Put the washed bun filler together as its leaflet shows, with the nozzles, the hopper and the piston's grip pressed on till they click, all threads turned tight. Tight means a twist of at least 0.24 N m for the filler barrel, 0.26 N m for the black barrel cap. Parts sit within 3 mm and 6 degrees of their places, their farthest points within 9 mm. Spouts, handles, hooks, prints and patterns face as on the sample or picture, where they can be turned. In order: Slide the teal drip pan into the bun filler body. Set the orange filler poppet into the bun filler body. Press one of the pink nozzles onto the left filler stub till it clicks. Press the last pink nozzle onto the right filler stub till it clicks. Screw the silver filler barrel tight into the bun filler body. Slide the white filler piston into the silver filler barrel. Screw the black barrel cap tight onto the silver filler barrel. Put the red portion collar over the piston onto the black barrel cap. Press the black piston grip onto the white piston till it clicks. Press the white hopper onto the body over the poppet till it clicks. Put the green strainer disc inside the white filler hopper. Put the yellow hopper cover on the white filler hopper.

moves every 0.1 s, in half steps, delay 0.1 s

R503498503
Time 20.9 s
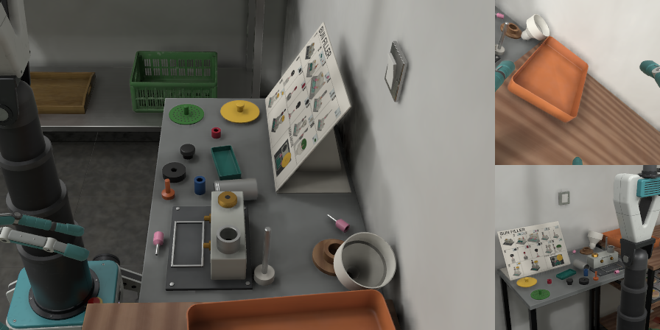C539 R442643371589546498507483402175t500404700i583548700m417548700e338666429

R504498504
R513494507501498499500
R529490514501494496500e507498482
R551484525503488491500e511496472
R574480538504484490500e515494462
R594474552507478487500e522492452
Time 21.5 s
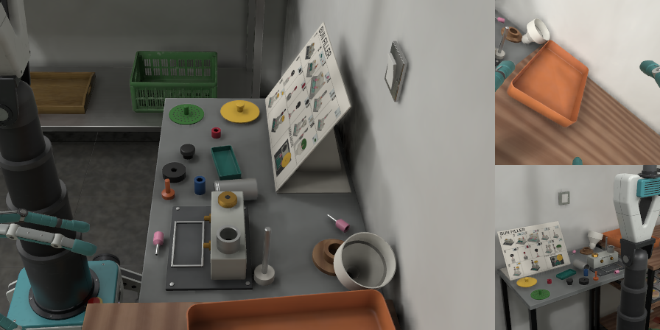C539 R446642373590544501509484402175t500404700i583548700m417548700e339666428

R612470572511474486500e527490440
R624466587514470483500e531486433
R633466607518466484500e537484427
R635468625521464484500e543480422
R631474644525462488500e548476419
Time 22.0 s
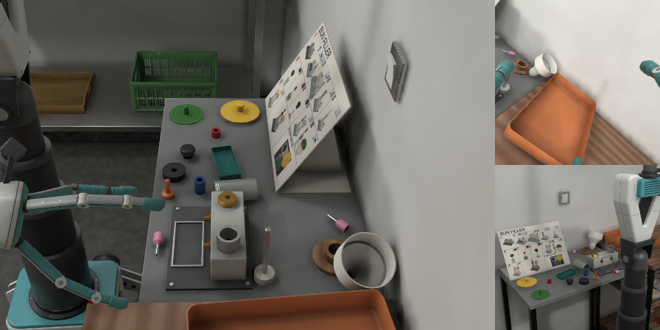C539 R467636387592535519524489404175t500404700i583548700m417548700e343664417

R624482659530460492500e550472417
R610490671534460497500e554468416
R596504679537460502500e555462417
R579518683538464509500e555460420
R562532680537466516500e557456424
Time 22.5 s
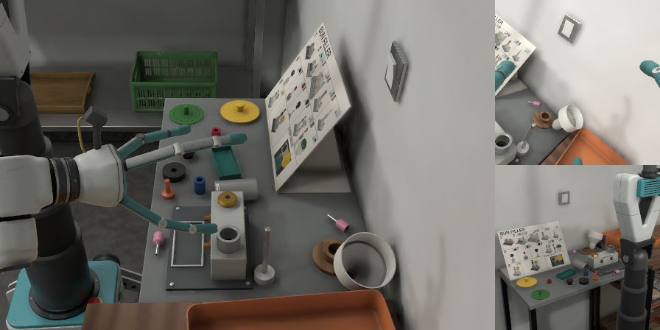C539 R490632418584524548548506413175t500404700i583548700m417548700e353658400

R544548673536470523500e555454428
R525560664534474528500e553452434
R510572648530478532500e550452440
R497582633527484535500e547452445
R485588616522488538500e542452451
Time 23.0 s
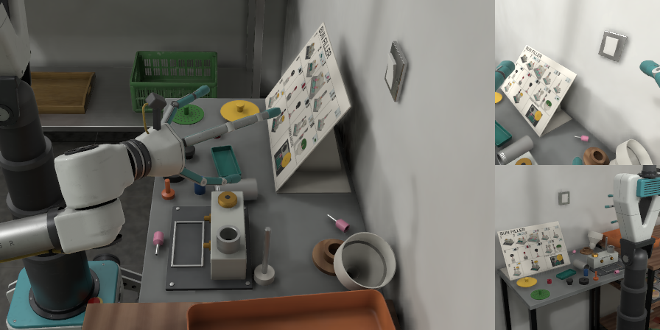C539 R498641452569520569561534429175t500404700i583548700m417548700e364648386

R475592598519492538500e538454458
R469588581515494537500e532456464
R467584563510496535500e528462468
R467574549506498531500e524466476
R471562536503500525500e518472481
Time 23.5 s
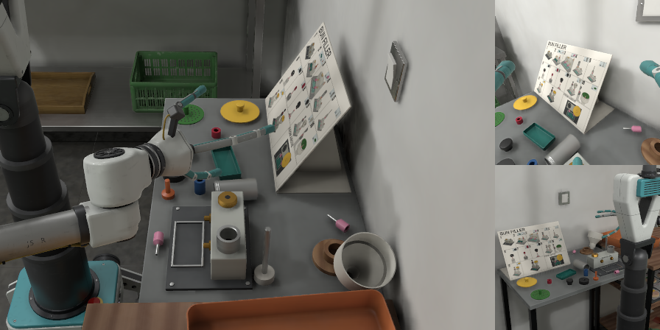C539 R494659472559526576554557438175t500404700i583548700m417548700e372639377

R475548526502500518500e511478486
R482532519502500513500
hold
R494506506
hold
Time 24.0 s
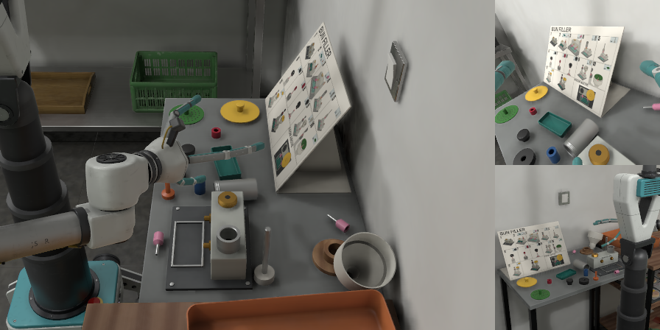C539 R489669477555532577547565440175t500404700i583548700m417548700e375635374

hold
hold
hold
R499496504
R497496506
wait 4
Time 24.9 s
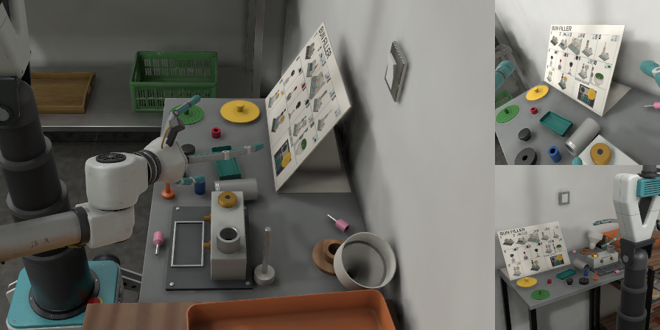C539 R489669477555532577546565440175t500404700i583548700m417548700e375634373

R501496504
R507494507504504501500
R517492511510510504500e500518511
R529490517518516507500e503528517
R540488522527524509500e507538521
R551486527533530512500e513550529
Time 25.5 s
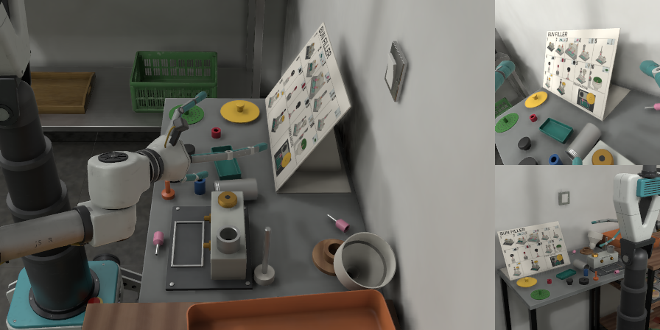C539 R492668478558529576542569441175t500404700i583548700m417548700e376636374

R560488533540536516500e518560536
R566490539544540520500e526566545
R569498547550542526500e536572552
R570506557551542530500e546574559
R568518568553542537500e558576564
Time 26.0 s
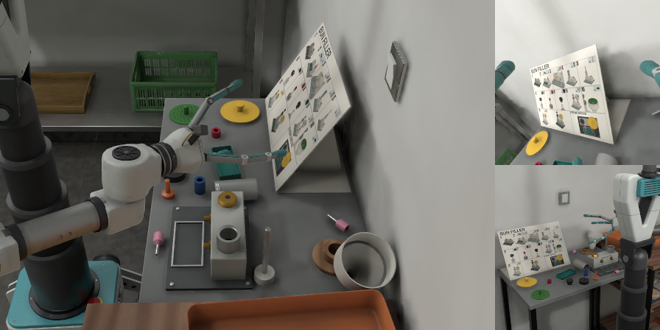C539 R506666484573517566519588456175t500404700i583548700m417548700e382646380

R561530581550542543500e570572568
R550544595547540549500e582568574
R533556610542536552500e593558576
R518566623535532556500e603548578
R498572632526528556500e612536577
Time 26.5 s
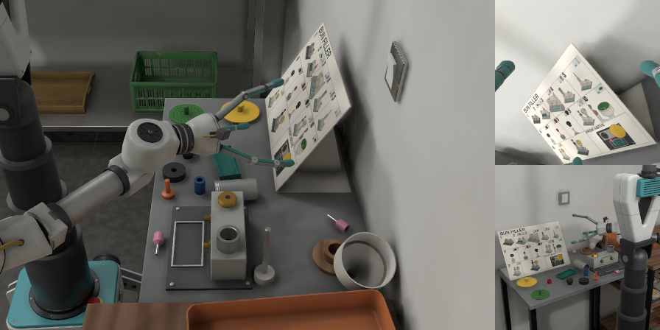C539 R517673499584521551483598488175t500404700i583548700m417548700e396660394

R478574635516522555500e620522577
R461576632507518554500e621510576
R447574621497514550500e623500574
R437572606488512544500e620490572
R431568586479510539500e614480569
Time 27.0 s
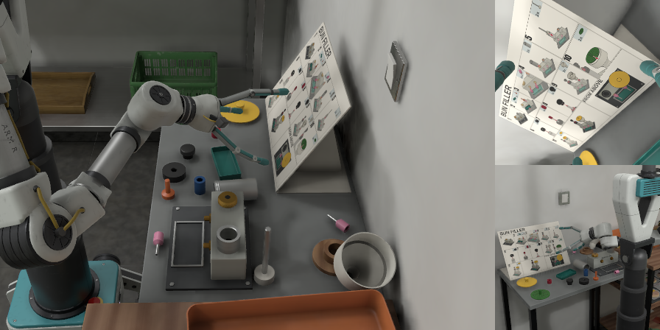C539 R512690524579546542449586502175t500404700i583548700m417548700e418666411

R432560565475508532500e607474565
R437552545471508525500e596470559
R444544526469506520500e586468552
R452534512471506513500e573468545
R462526502472504509500e561468537
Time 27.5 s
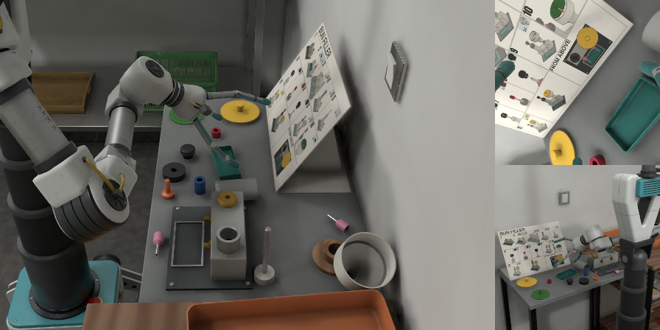C539 R500702534570565528434575492175t500404700i583548700m417548700e438662424

R470518496477504506500e549474530
R480512495482502505500e536480521
R487506496489502503500e521486512
R493502499e511492505
hold
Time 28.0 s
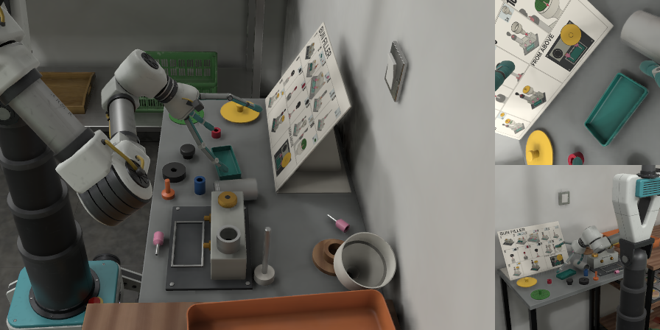C539 R495706532569571518431571484175t500404700i583548700m417548700e447658430

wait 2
Rt500504500i497498500m503498500
Rt500509500i492495500m508495500
Rt500512500i490494500m510494500
Rt500504501i495497501m505497501
Rt500500499i500501500m500501500
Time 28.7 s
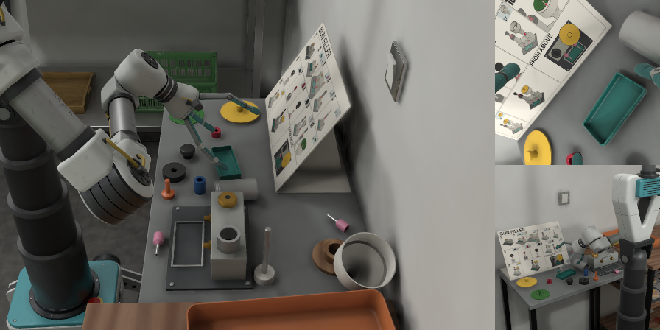C539 R495706532568571517431570483161t500413700i575543700m425543700e448657430

Rt500500499i499500500m501500500
Rt500507501i493496501m507496501
Rt500501500i501500499m499500499
Rt500501501i501500500m499500500
Rt500499499i502501499m498501499
